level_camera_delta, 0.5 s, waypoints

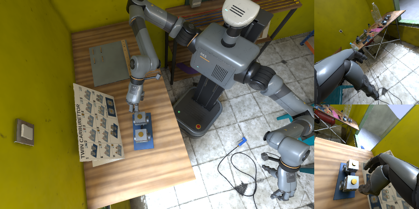R -118 800 337, 0 100 -2, -38 -1 -93, 50, tips 17 13 123, 27 80 125, 6 80 125, -13 40 66. L 461 826 -20, -1 100 0, -16 0 99, 96, tips 17 13 122, 29 -106 123, 6 -107 125, -18 -107 121. Base. Camera 1064, -3 92 39, 100 3 0

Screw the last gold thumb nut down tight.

done
